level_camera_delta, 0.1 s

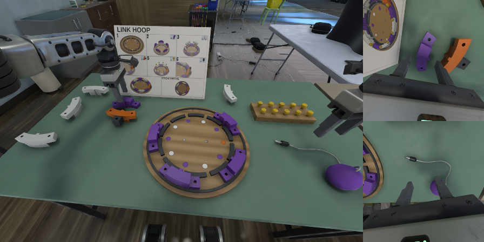R 400 285 229, 1 100 0, 99 -1 12, 54. L -255 352 484, 0 100 0, -2 0 -100, 60. Base. Head 2 47. Camera 417, 0 73 68, 100 0 0

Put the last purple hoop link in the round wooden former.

R500500500 L501511500500501500500 B500500500 E500500
